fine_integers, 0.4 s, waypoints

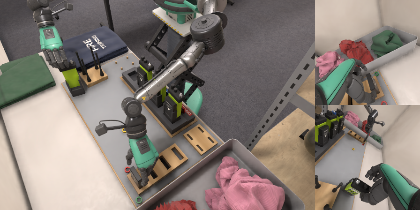R 623 33 206, 0 0 -100, 22 97 0, 47, tips 15 16 124, 21 78 126, 4 78 125, -13 79 122, -28 80 109. L 614 579 119, 26 0 -96, 2 -100 1, 45, tips 15 -5 122, 15 -88 123, 7 -43 74, -10 -40 66, -21 -39 60. Base. Camera 698 825 786, -35 -51 -79, -82 57 0
62260,3278,20627,-3535,-31173,62,4681,1501,1579,12444,2110,7753,12569,408,7766,12533,-1275,7861,12160,-2751,8044,10918,61354,57919,11856,31064,273,4179,4524,1525,-545,12177,1510,-8802,12268,663,-4334,7424,-998,-4017,6569,-2149,-3926,5974,0,0,0

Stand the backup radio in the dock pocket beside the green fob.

62322,3313,17227,-3536,-31182,56,2987,1508,2411,12445,2109,6705,12568,410,6885,12532,-1274,6986,12164,-2756,7162,10918,61365,57922,11846,31064,273,4176,4546,1467,-513,12169,1521,-8779,12278,664,-4322,7359,-1003,-4034,6565,-2127,-3923,5981,-11,5,0
